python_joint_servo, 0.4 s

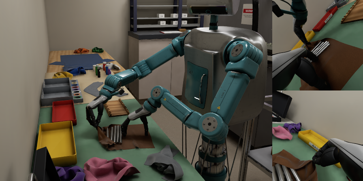R joints 59 20 -64 77 38 -45 48, 613 -26 66, 6 36 -93, 97 20 14, 0, tips 14 43 125, 21 50 125, 5 47 126. L joints 36 18 -61 111 7 -83 51, 435 22 20, 2 0 -100, -97 26 -2, 84, tips 15 2 125, 21 -96 126, 4 -99 125. Torso joints 340. Base. Camera 749 1102 589, -27 -91 -31, -96 28 0
right.servo_j([1.033, 0.353, -1.115, 1.336, 0.670, -0.788, 0.838])
right.gripper.move(0.000)
right.move_thumb(0.014, 0.043, 0.125)
right.move_index(0.021, 0.050, 0.125)
right.move_middle(0.005, 0.047, 0.126)
left.servo_j([0.636, 0.320, -1.070, 1.930, 0.119, -1.454, 0.888])
left.gripper.move(0.084)
left.move_thumb(0.015, 0.002, 0.125)
left.move_index(0.021, -0.096, 0.126)
left.move_middle(0.004, -0.099, 0.125)
torso.move(0.340)
base.move(0.000, 0.000, 0.000)

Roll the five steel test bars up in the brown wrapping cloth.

right.servo_j([1.030, 0.357, -1.117, 1.281, 0.705, -0.740, 0.790])
right.move_thumb(0.017, 0.057, 0.120)
right.move_index(0.020, 0.039, 0.122)
right.move_middle(0.005, 0.042, 0.123)
left.servo_j([0.655, 0.252, -1.082, 1.912, 0.119, -1.501, 0.882])
left.gripper.move(0.080)
left.move_thumb(0.015, -0.003, 0.125)
left.move_index(0.021, -0.095, 0.126)
left.move_middle(0.004, -0.096, 0.125)
